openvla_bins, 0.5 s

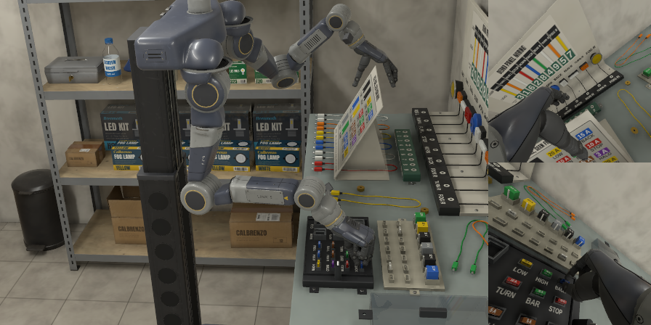R 303 255 1746, 13 90 41, 96 -2 -27, 0, tips 15 38 124, 16 57 126, 6 45 63, -10 43 56, -22 42 51. L 410 -250 2129, 5 90 43, -99 -1 14, 96, tips 15 12 123, 21 -106 124, 4 -106 125, -13 -107 122, -28 -104 102. Base. Camera 1035, -5 -90 -43

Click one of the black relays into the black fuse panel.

147 95 125 129 115 125 14 128 124 128 128 131 128 128 127 135 128 126 133 127 127 132 128 128 128 128 128 128 255 128 128 128 128 128 128 128 128 128 128 128 128 128 128 128 128 128 128
